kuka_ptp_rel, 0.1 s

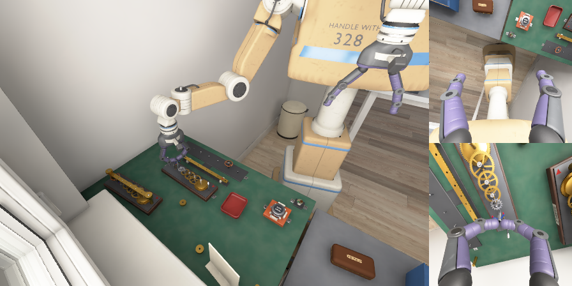R joints 23 18 42 68 -23 -97 21, 353 -559 907, 0 0 -100, 73 -68 0, 1, tips 0 -11 130, 0 7 131. L joints 118 -14 -93 91 -79 27 -73, 283 -29 1191, 0 0 -100, 0 -100 0, 126, tips 0 75 146, 0 -74 147. Torso joints 671. Base. Camera 822 -237 1448, -73 -25 -64, -31 95 -2

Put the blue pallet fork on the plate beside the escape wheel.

R: PTP_REL {A1 -0.12, A2 0.08, A3 -0.15, A4 -0.44, A5 0.10, A6 0.51, A7 0.02}
R: GRIP(0.0)
